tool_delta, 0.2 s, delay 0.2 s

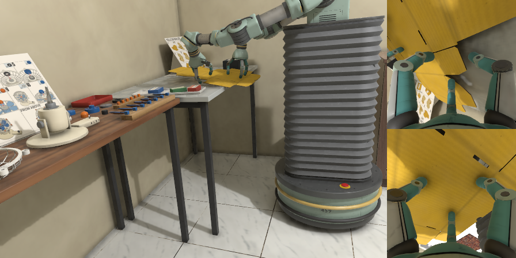R 244 250 1829, -18 98 7, 91 19 -38, 104, tips 0 -60 147, 52 30 147, -51 30 147. L 26 223 1692, 20 85 49, -33 53 -78, 75, tips 0 45 146, 40 -23 147, -40 -23 147. Base. Camera 1029, -3 30 95, 100 10 0

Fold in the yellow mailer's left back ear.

R500501507497500500502t500500499i501499501m496500500 L503456496500500500501t500500500i500500500m501500500 B500500500
